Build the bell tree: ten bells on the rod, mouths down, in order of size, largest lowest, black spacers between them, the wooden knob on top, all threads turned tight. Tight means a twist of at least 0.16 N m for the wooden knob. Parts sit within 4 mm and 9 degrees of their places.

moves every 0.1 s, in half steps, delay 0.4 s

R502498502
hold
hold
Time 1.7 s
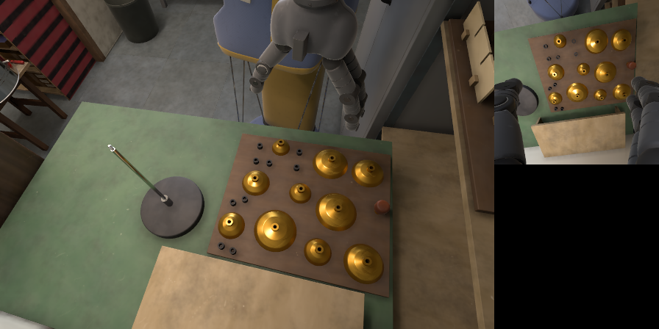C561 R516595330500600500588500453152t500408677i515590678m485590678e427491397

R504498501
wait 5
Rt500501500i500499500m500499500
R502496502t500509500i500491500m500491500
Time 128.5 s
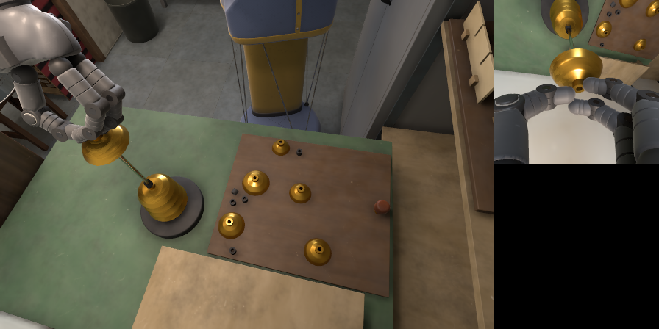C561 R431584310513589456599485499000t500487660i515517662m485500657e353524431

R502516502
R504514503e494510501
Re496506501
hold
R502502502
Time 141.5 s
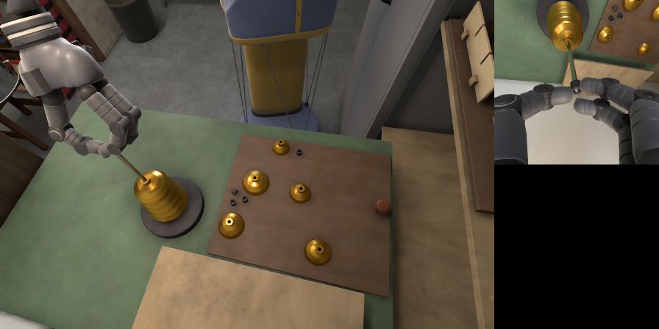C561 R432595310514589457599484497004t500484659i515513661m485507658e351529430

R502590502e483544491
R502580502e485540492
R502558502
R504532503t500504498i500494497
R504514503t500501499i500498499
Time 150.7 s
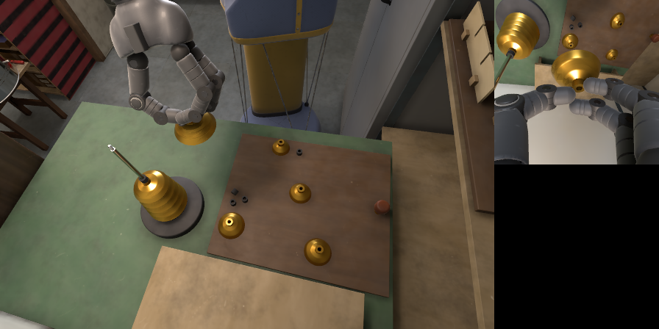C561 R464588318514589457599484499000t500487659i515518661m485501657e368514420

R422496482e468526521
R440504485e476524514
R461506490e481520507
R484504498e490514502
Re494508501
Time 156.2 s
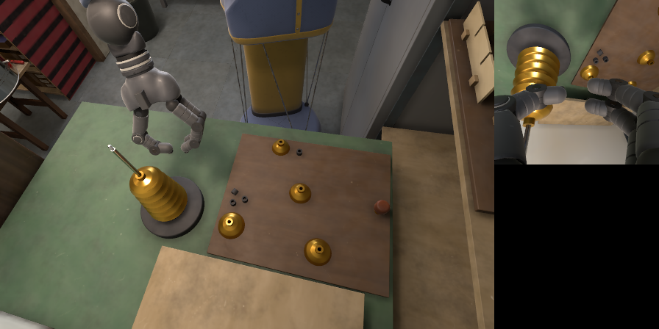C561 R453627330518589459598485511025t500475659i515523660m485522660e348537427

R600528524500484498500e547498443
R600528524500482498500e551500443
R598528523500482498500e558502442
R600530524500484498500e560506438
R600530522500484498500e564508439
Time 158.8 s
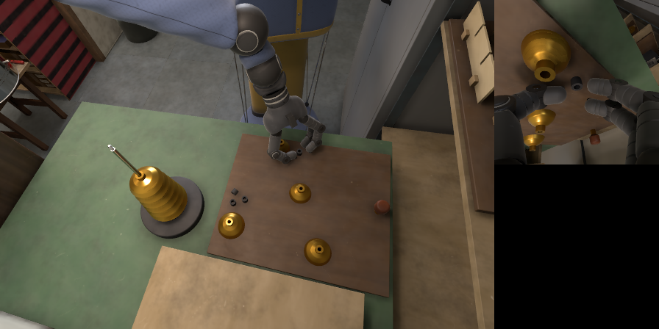C561 R521668346533589469587484547025t500475659i515523660m485522660e396542377

Rt500505500i500495500m500495500
Ri500495500m500495500
Rt500504500i500495500m500495500
Rt500503500i500495500m500495500
Rt500504500i500495500m500495500
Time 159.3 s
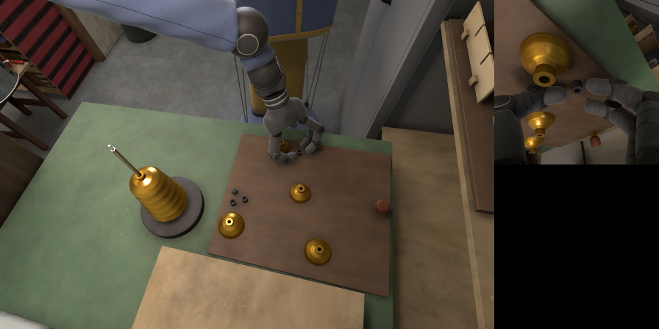C561 R521669346533589469587484547021t500477659i515521660m485521660e396543377

Rt500504499i500495499m500495500
Rt500499499i500499499m500495500
Rm500495500
Rt500501499m500500499
Rt500504499i500498500m500500499
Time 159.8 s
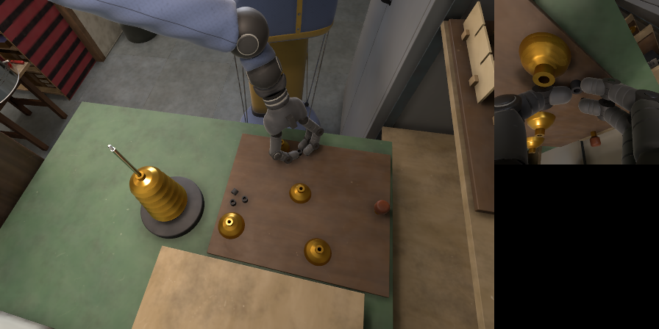C561 R521669346533589469587484547008t500483659i515514660m485513660e396543377

Rt500506498i500497499m500499499
R502494502i500495498m500498499
R502478502
R502456502500502500500t500505498i500494498e489474517
R500428502t500503498i500495498e488456528
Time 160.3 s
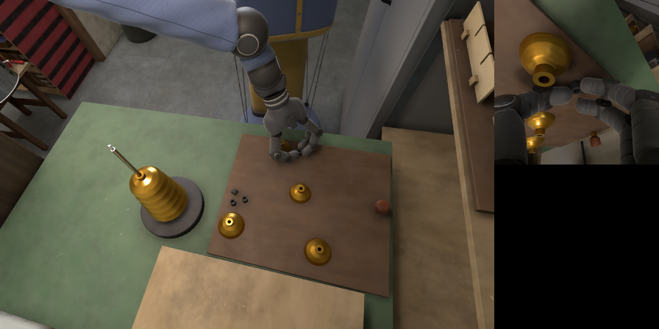C561 R521669346533589469587484547006t500483658i515514660m485510659e396543377

R496408501500504500500t500502499i500496498m500501501e480448537
R477404492500506500500e464452547
R454412483500510500500i500495498e449462555
R435422476502512500500t500503499m500499500e438476559
R425430472502512500500t500504498m500499499e436488559
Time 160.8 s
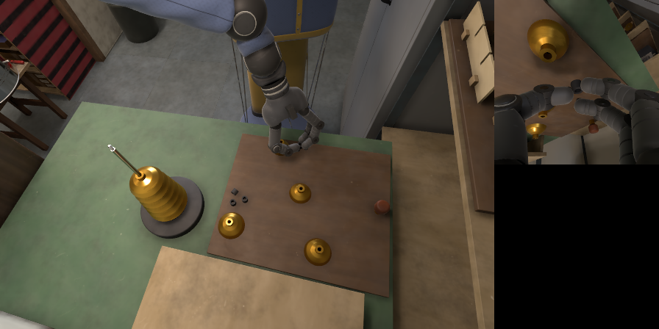C561 R521657346533589469587484546004t500484659i515514661m485508658e395537380

R422432470500514502500i500494497e438488559
R426432470500514502500m500499499e445490556
R428432471500514502500e449492555
R426432470500514502500t500505498i500493497m500499500e451494553
R424432470500514502500e454496552
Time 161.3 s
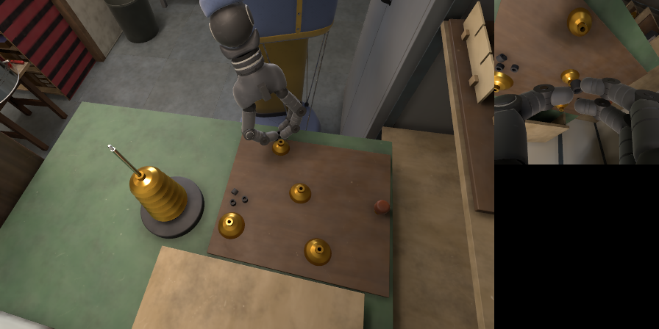C561 R504635339530589466591483537004t500484659i515514661m485508659e381527396

R423434472500514502500e460496548
R424432470500516502500e464496547
R426434470500516502500e469496542
R426432470500514502500e474496538
R426432470500514502500e476496535
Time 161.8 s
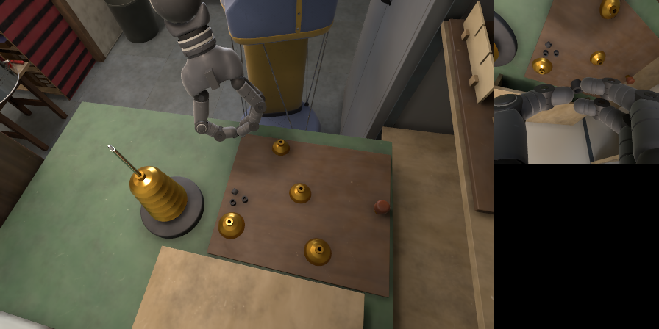C561 R483617331525589462595483525003t500484659i515514661m485507658e367524411

R426432470500514502500e481496533
R424432470500514502500e485494530
R424436470500514502500e488494526
R424444470500514502500e489496521
R422464470500512502500e485506516
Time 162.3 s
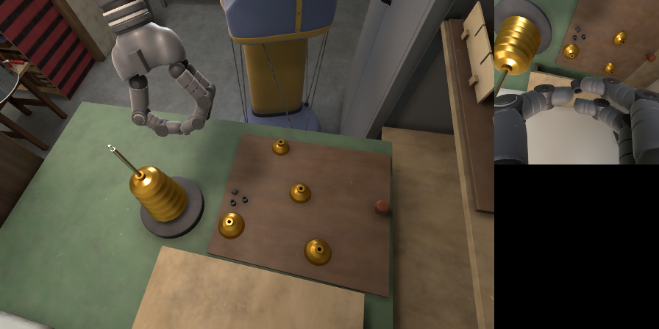C561 R460599322520589459598483512003t500485659i515514661m485507658e359522424

R428488471500510502500e484516510
R449510478500508502500e485520504
R469520489t500504498
R490512496t500503498
R502502502t500502499i500495497m500502501
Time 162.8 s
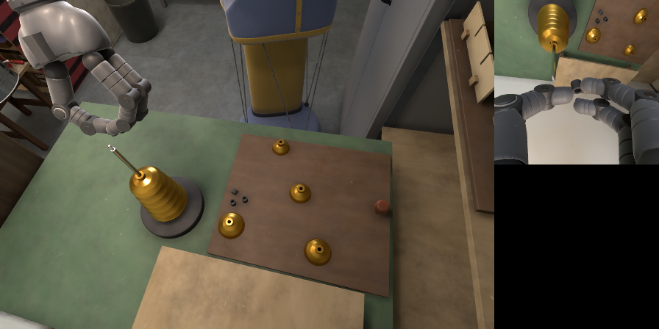C561 R438586313516589457599483500003t500485659i515514661m485507658e355521431

hold
hold
hold
hold
R502498500494500497500
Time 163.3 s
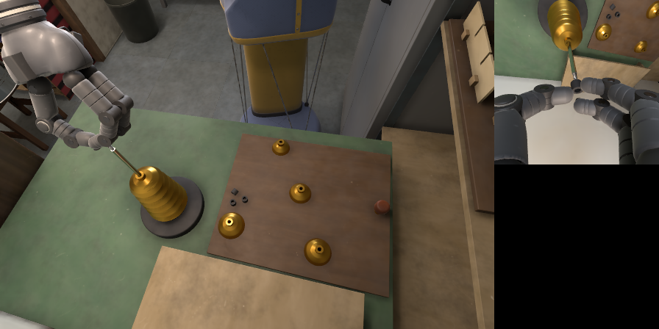C561 R432589310514589457599484498004t500484659i515514661m485507659e353524432

R504498501490500496500
R502504502494500497500
R502508502
R504514503
R504518503
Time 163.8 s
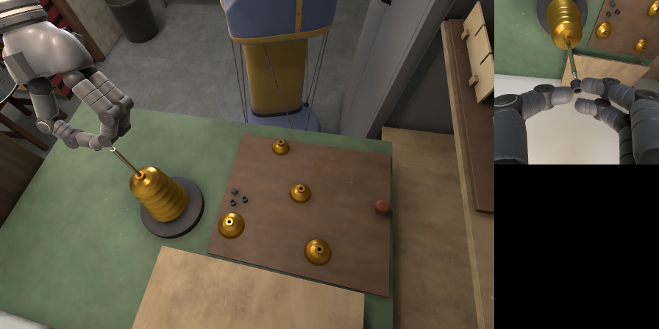C561 R432589310515588455598483498004t500484659i515514661m485508659e352525432

R504516503
R502514502
hold
R503502505
Ri500495498
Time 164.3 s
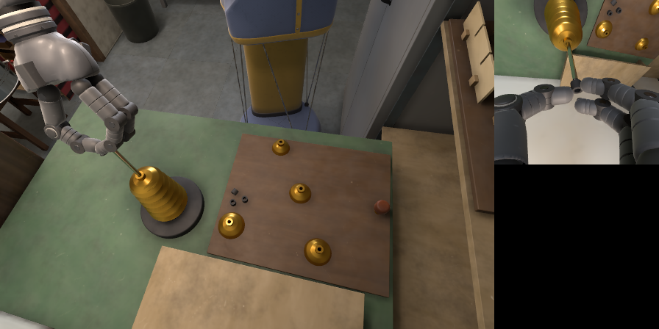C561 R432593310515587454598482498004t500484659i515514661m485508659e349529433

Rm500499500
R502496502
hold
R502508502i500494497e496506501
R502528502t500503498e492514499
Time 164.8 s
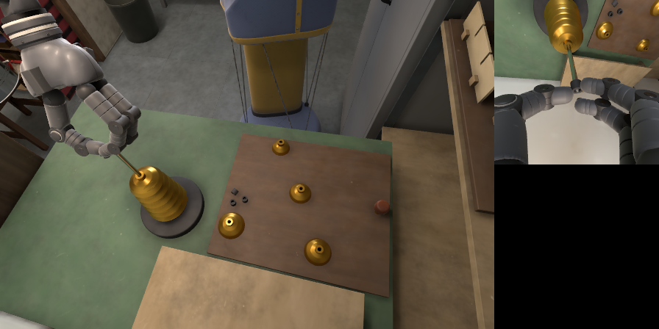C561 R432595310515587453598482498004t500484659i515514661m485508659e349530432

R502550502e486526496
R502568502e485536494
R502574502e485538494
R502568502e485536492
R504552503t500504498m500499499e487530494
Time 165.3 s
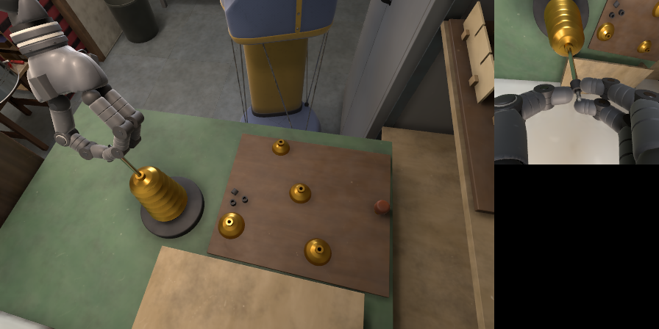C561 R432600310515587453598482498004t500484659i515514661m485508659e348530432

R502536502i500493497e490522496
R502518502t500502499i500497499
Rt500499500i500499500m500501501
Rt500498500i500502500m500502501
Rt500497500i500503500m500504501
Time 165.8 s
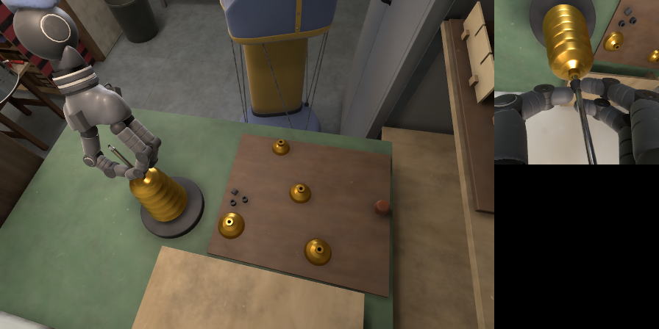C561 R432618310515587454598482498003t500484659i515514661m485507659e346538430

Rt500496500i500504500m500505500
Rt500493499i500508499m500512500
Rt500494500m500512501
hold
Rt500499500
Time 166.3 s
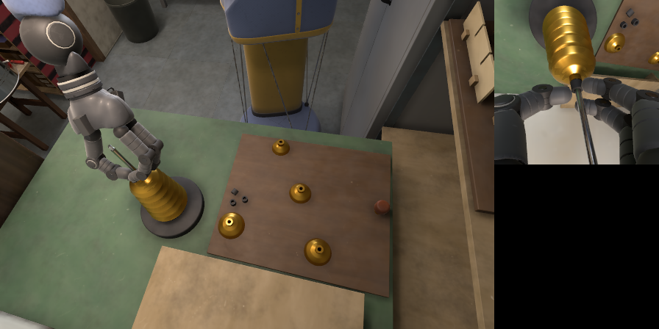C561 R432620310515587453598482498008t500482659i515516661m485510659e345539430

Rm500502500
hold
hold
hold
hold
R502492527
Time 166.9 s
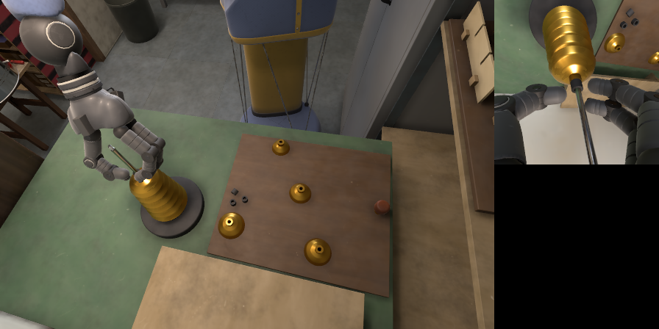C561 R432620310515587453598482498025t500476658i515523660m485523660e345539430

R504488555500502500500
R511486573500506500500e481506533
R519486572500512500500e492494525
R534492554502522500500
R543502535504532501500
R553514512504534503500
R557524495504534503500
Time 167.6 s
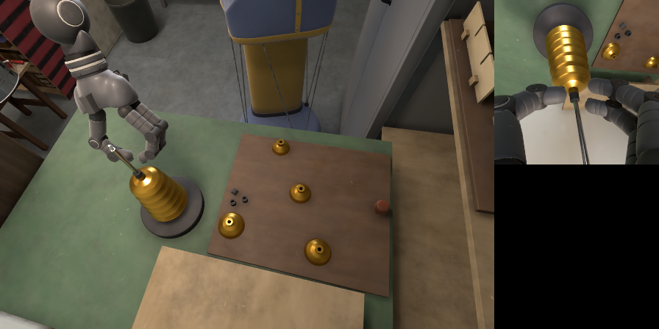C561 R433618322514587453598481495025t500476658i515523660m485523660e342540435

R559538473504534501500e582458416
R560550455502532500500e592468405
R559552444500528500500e592484403
R556554440502526500500e589500407
R554556438500524500500e591510409
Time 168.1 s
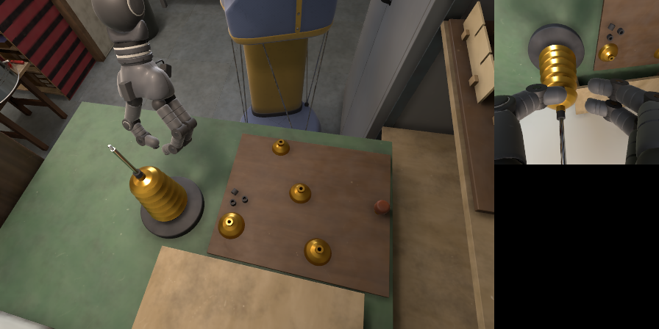C561 R445622326499588453592483465025t500476658i515523660m485523660e354529424

R554556438500524500500
R554556440500522500500
R549560443500520500500
R537560457500516502500e568534440
R524556473498510502500e545532456
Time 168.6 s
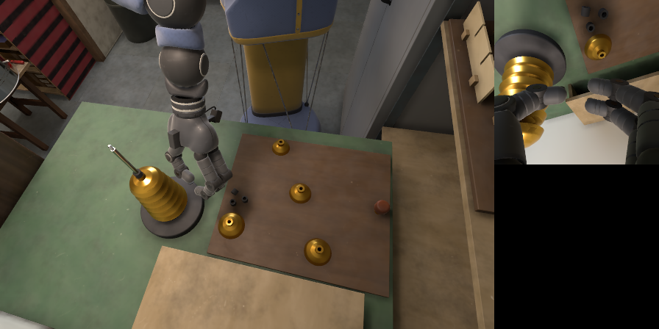C561 R460638309486589456580484442025t500476658i515523660m485523660e381524398

R514550488498506500500e521534471
R507544497e507532479
R502524500
R502506500
hold
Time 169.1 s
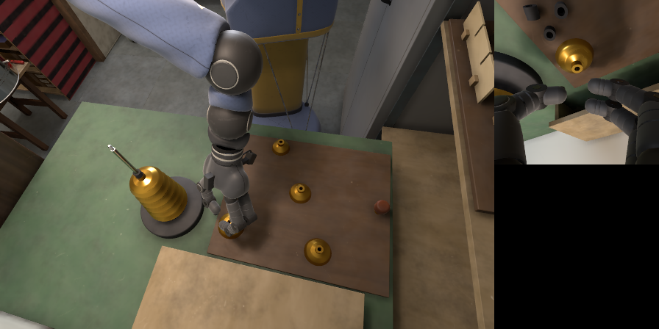C561 R470655297478589460570485430025t500476658i515523660m485523660e402531379

hold
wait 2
R502502502
R502508502
R502510502
R502510502
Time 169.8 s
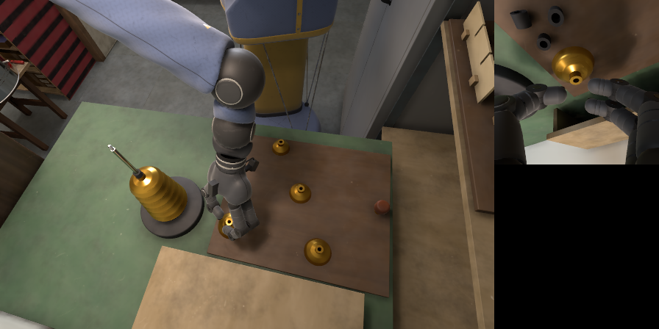C561 R470660296479589460569485430025t500476658i515523660m485523660e404535377

R502508502
R502506502
hold
hold
Rt500505500i500496500m500496500
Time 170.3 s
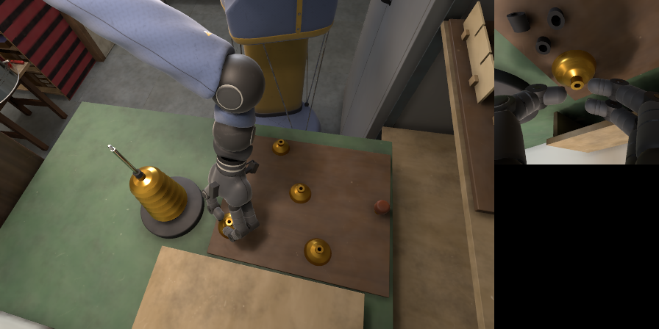C561 R470663296479589460569485429025t500476658i515523660m485523660e404536376

Ri500495500m500495500
Rt500505500i500495500m500495500
Rt500503500i500495500m500495500
Rt500503500i500495500m500495500
Rt500503500i500500501m500495500
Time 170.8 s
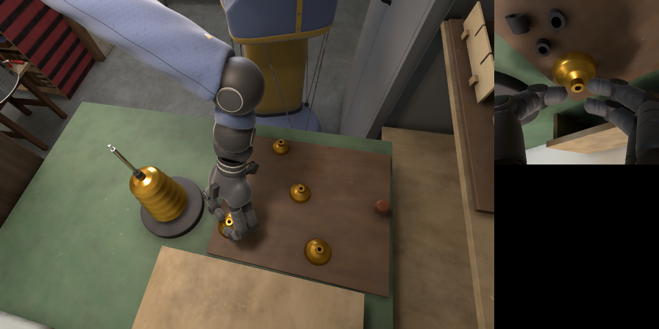C561 R470664296479589460569485430021t500478659i515522660m485521660e404537376

Rt500503500i500501500m500495500
Rt500498500m500495500
Rm500495500
Rt500500499i500499500m500500499
Rt500505498i500496499m500499499
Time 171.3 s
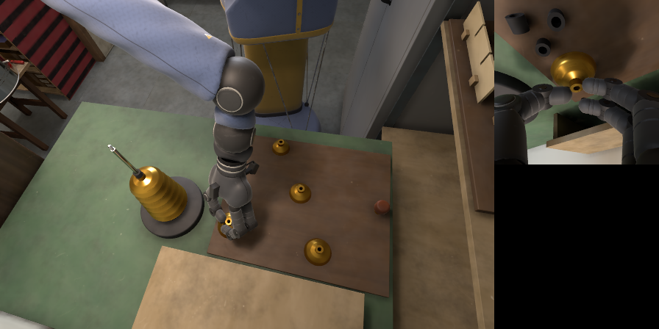C561 R470664296479589460569485430010t500483659i515517661m485513660e404537376

Rt500509496i500494497m500497497
Rt500510495i500492496m500494497
hold
R502494502i500491496
R502480502t500509495i500490496m500497499
R502460502500498500500
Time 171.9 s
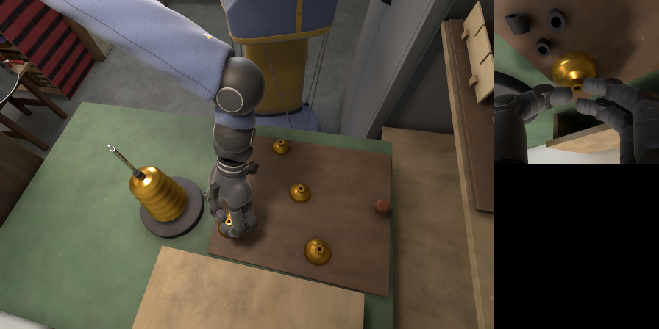C561 R470664296479589460569485430006t500484658i515517660m485509659e404537376

R503434505500494500500e488470522
R503410505500490500500e483458532
R503398505500488500500e480456535
R502396502500488500500t500510494i500489495m500499500e478458537
R500400502500488500500e482462536
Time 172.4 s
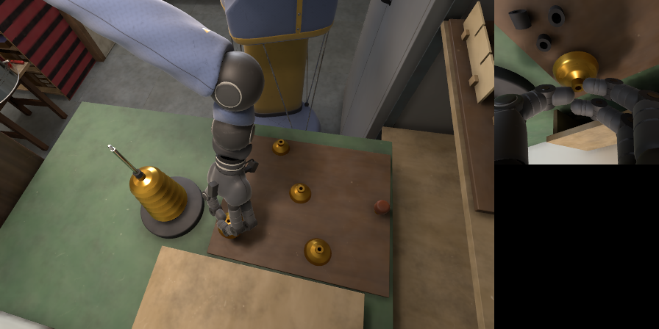C561 R470660296479589460570485430001t500486658i515517660m485503656e403535377

R502396500500488500500e484462536
R502396502500488500500e487462534
R499398504500488502500e487466534
R497396506500486500500e482468538
R493398507500482500500e475472541
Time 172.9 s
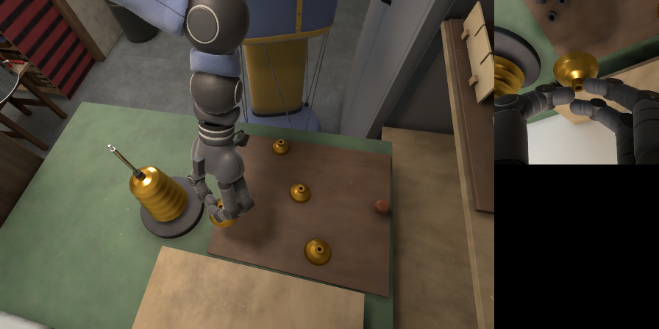C561 R470634297484589457577484438001t500486659i515517660m485502656e398522387

R480400509500476500500e460478546
R468408513500472500500e447488553
R457420518500468500500
R453434519500466500500
R446442520500466500500
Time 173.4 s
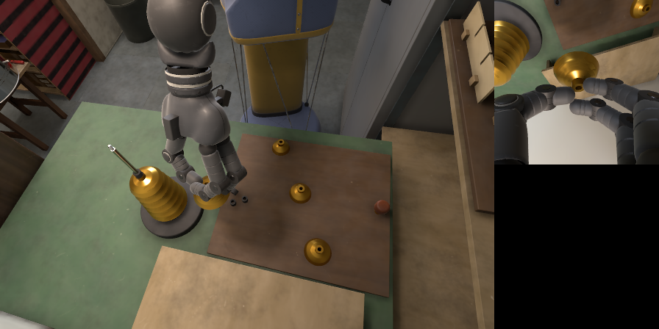C561 R469606297490589455585484449001t500486659i515517660m485502656e392511399

R438450523500468500500e431520556
R431466528500472502500e431524556
R427480529500478502500e433532552
R425492529500484500500e438536547
R427498527500490500500e443536544
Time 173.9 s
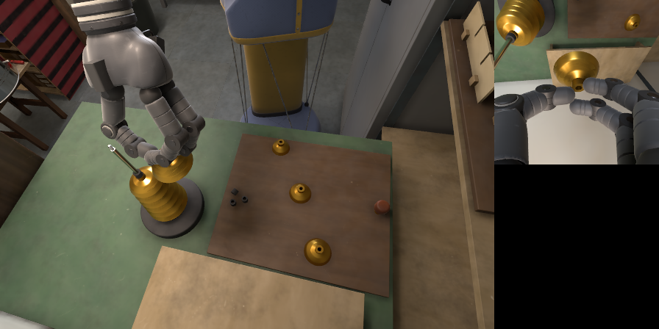C561 R457586301504589455596484478001t500486659i515517660m485502656e375511415

R444504522502494500500e457532530
R465506515502496500500e473524518
R487504508
hold
R504498503500500502500
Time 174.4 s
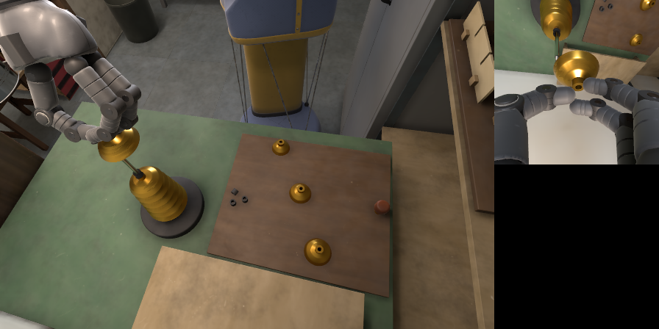C561 R436582308513589456599484497000t500487659i515517660m485502656e357519430

hold
hold
hold
R502504500
R504516499
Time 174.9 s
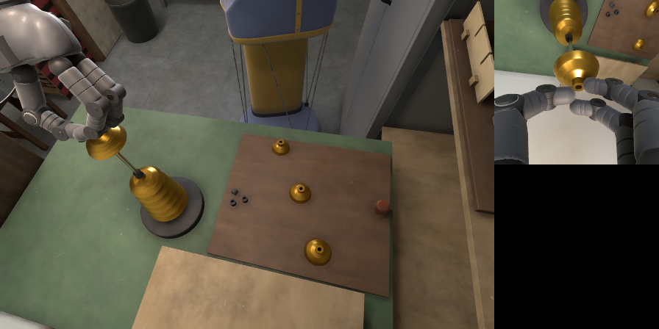C561 R432583310513589457599485499000t500487659i515517660m485502656e354521433

R504526499
R502532502
R501530504
R501524504
R504516503e494510499
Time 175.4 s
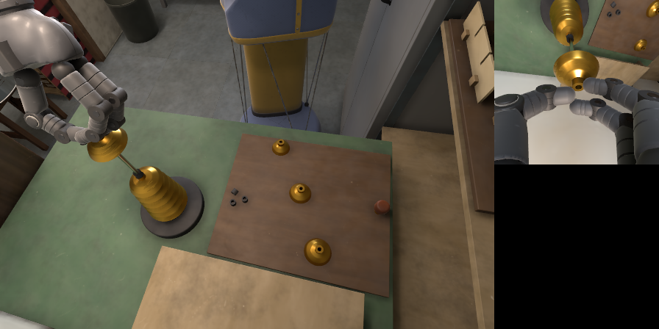C561 R431585309513589457599485499000t500487659i515517660m485502656e354522432

R504512503e494508499
R504504503e494508499
Re496508499
hold
hold
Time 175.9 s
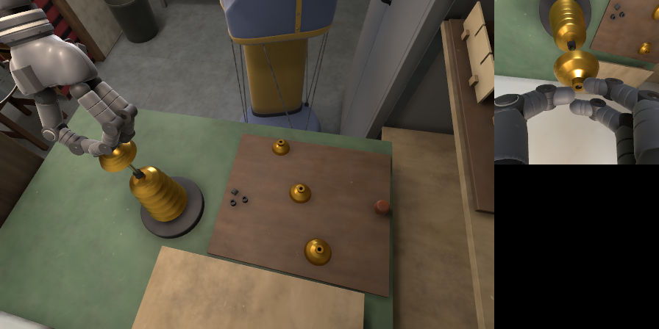C561 R431594309513589457599485499000t500487659i515517660m485502656e352526431

hold
hold
hold
R504496503
hold
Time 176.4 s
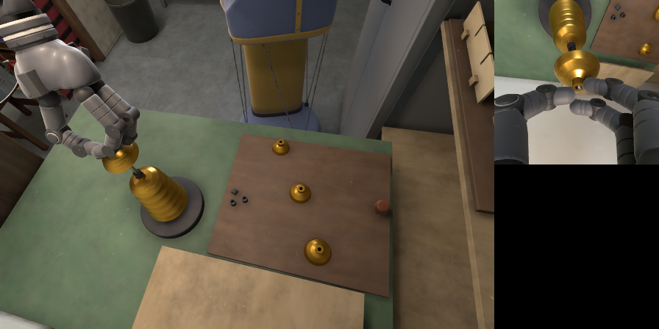C561 R431595309513589457599485499000t500487659i515517660m485502656e352526431

hold
R503514505
R503534505
R502554502
R502564500e485532494
R502562502i500488496m500499500e486528496
R502552502e487528494
R502536502e489524494
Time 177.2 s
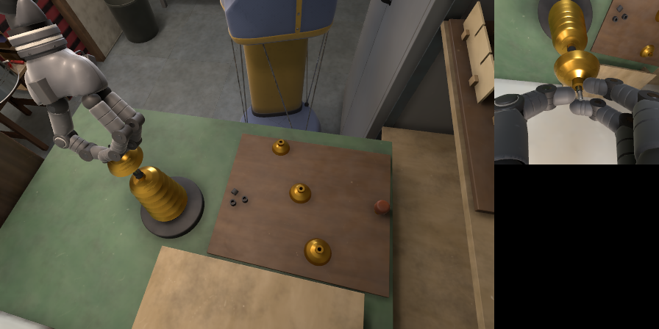C561 R432600309513589457599485499000t500487659i515517660m485502656e351528430

R504522503t500507496i500491497e492516499
R504510503t500502499i500497499
R502500502t500499500i500501500m500501500
Rt500498500i500503500m500503500
Rt500496500i500504500m500504500
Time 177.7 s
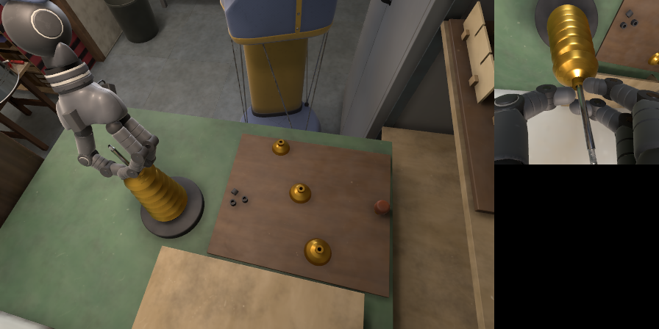C561 R431615309513589457599485499000t500487659i515517661m485501656e349534428

Rt500495499i500504499m500505500
Rt500490499i500509499m500517502
Rt500492500i500506499m500517503
Ri500501500m500513503
Ri500497500m500506502
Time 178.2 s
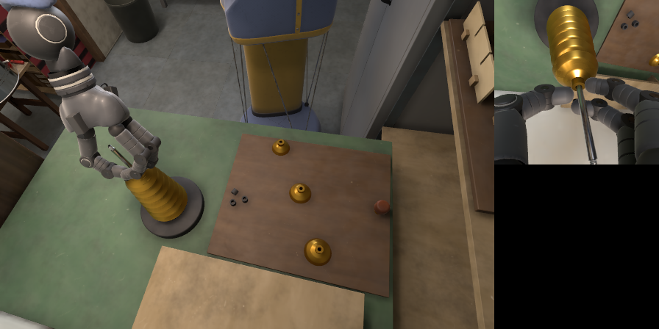C561 R431616309513589457599485499006t500484659i515520661m485504656e349535428

Rm500503501
hold
Rt500501500
hold
hold
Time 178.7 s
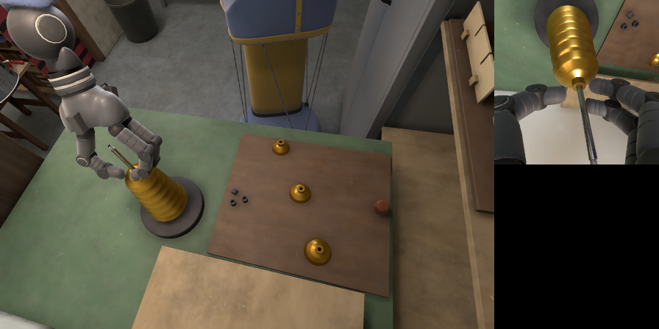C561 R431616309513589457599485499025t500475659i515524660m485522660e349535428

R502492529
R504488553
R510492568500506500500
R515502571500514500500e484504524
R526520557500522500500e501494504
R537536538502530500500e520486477
R543544523502534500500e535480457
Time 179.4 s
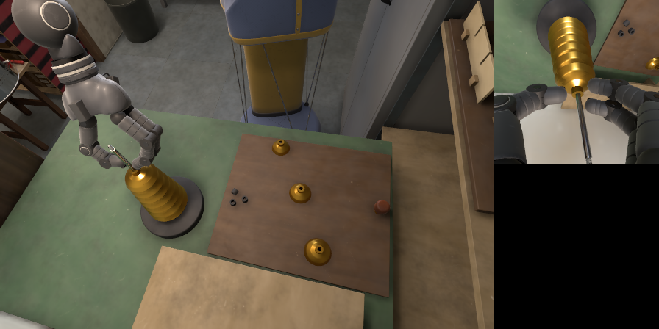C561 R432615317513589456599485498024t500476659i515523660m485523660e346536432

R545542513500534500500e544474448
R547542507500536500500e556472436
R551542500500536498500e568474428
R557544487500536498500e580474417
R558542477500534500500
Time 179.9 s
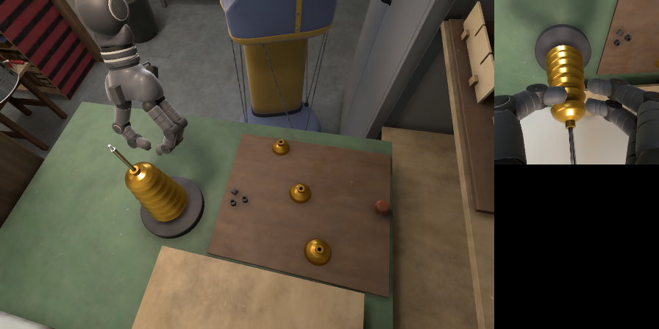C561 R440624328501589454595485473024t500476659i515523660m485523660e349532429

R564542467502534500500
R565542461500534500500
R565542459498534500500e608502416
R563544461498534500500e607510421
R556550468500530500500e592524427
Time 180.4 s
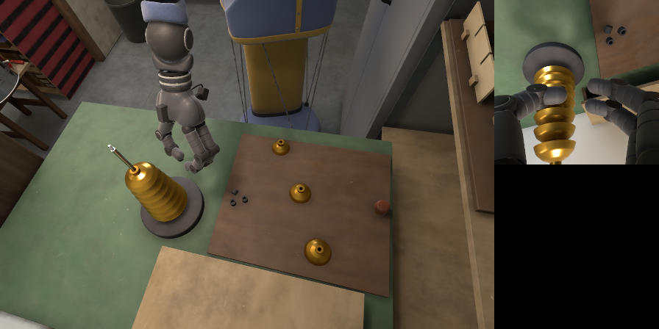C561 R454636324486589456580484442024t500476659i515523660m485523660e371523407

R542556476500522500500e570534440
R527558484498514500500e544538454
R513554494498508500500e523538467
R506548501e510534477
R504544503e503532482
